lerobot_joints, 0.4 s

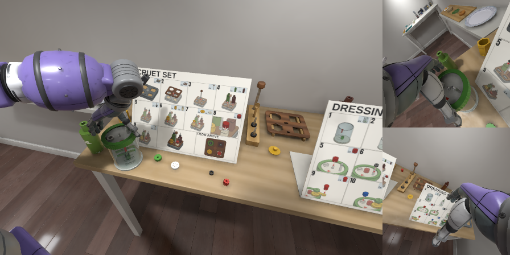R joints 4 135 31 115 111 -58 48, 415 -222 1326, 0 0 -100, 100 0 0, 96, tips 15 -12 123, 21 106 124, 4 106 125, -13 107 122. L joints 103 79 -102 116 64 -107 139, 344 438 1041, 1 -5 -100, 23 -97 6, 96, tips 15 23 118, 21 -116 118, 4 -117 119, -13 -117 116. Torso joints 522. Base. Head 28 42. Camera 98 39 1425, 66 35 -67, 47 -88 0
{"right_j1.pos": 4.4, "right_j2.pos": 134.7, "right_j3.pos": 30.7, "right_j4.pos": 115.5, "right_j5.pos": 111.1, "right_j6.pos": -58.3, "right_j7.pos": 47.7, "right_grip.pos": 100, "right_thumb_x.pos": 14.9, "right_thumb_y.pos": -12.1, "right_thumb_z.pos": 123.1, "right_index_x.pos": 21.1, "right_index_y.pos": 105.7, "right_index_z.pos": 124.2, "right_middle_x.pos": 3.9, "right_middle_y.pos": 106.3, "right_middle_z.pos": 125.3, "right_ring_x.pos": -12.5, "right_ring_y.pos": 106.7, "right_ring_z.pos": 121.6, "left_j1.pos": 103.4, "left_j2.pos": 78.7, "left_j3.pos": -102.5, "left_j4.pos": 115.8, "left_j5.pos": 64.2, "left_j6.pos": -106.6, "left_j7.pos": 139.3, "left_grip.pos": 100, "left_thumb_x.pos": 14.9, "left_thumb_y.pos": 22.6, "left_thumb_z.pos": 117.8, "left_index_x.pos": 21.1, "left_index_y.pos": -116.1, "left_index_z.pos": 118.1, "left_middle_x.pos": 4.2, "left_middle_y.pos": -116.6, "left_middle_z.pos": 119.3, "left_ring_x.pos": -12.7, "left_ring_y.pos": -117.2, "left_ring_z.pos": 115.7, "t1.pos": 522.0, "forward.pos": 0.0, "left.pos": 0.0, "turn_left.pos": 0.0, "pan.pos": 28.0, "tilt.pos": 42.0}

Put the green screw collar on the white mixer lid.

{"right_j1.pos": 4.4, "right_j2.pos": 134.8, "right_j3.pos": 30.7, "right_j4.pos": 115.5, "right_j5.pos": 111.1, "right_j6.pos": -58.3, "right_j7.pos": 47.7, "right_grip.pos": 100, "right_thumb_x.pos": 14.9, "right_thumb_y.pos": -12.0, "right_thumb_z.pos": 123.1, "right_index_x.pos": 21.1, "right_index_y.pos": 105.6, "right_index_z.pos": 124.3, "right_middle_x.pos": 3.9, "right_middle_y.pos": 106.3, "right_middle_z.pos": 125.3, "right_ring_x.pos": -12.6, "right_ring_y.pos": 106.7, "right_ring_z.pos": 121.6, "left_j1.pos": 102.8, "left_j2.pos": 78.6, "left_j3.pos": -102.7, "left_j4.pos": 115.8, "left_j5.pos": 63.7, "left_j6.pos": -105.9, "left_j7.pos": 139.7, "left_grip.pos": 100, "left_thumb_x.pos": 14.7, "left_thumb_y.pos": 22.5, "left_thumb_z.pos": 118.0, "left_index_x.pos": 21.0, "left_index_y.pos": -116.1, "left_index_z.pos": 118.9, "left_middle_x.pos": 4.1, "left_middle_y.pos": -116.8, "left_middle_z.pos": 119.2, "left_ring_x.pos": -12.7, "left_ring_y.pos": -116.4, "left_ring_z.pos": 115.2, "t1.pos": 522.0, "forward.pos": -0.1, "left.pos": 0.1, "turn_left.pos": 0.0, "pan.pos": 27.9, "tilt.pos": 41.9}
